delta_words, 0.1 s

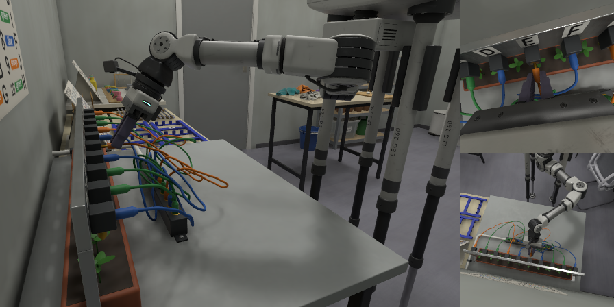R -240 195 615, -49 84 -23, -43 0 90, 13. Base. Camera 370, 1 33 94, 100 -3 0

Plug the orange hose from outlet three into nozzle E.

R left 11 near 5 tipaway 0 close 12 B500500500
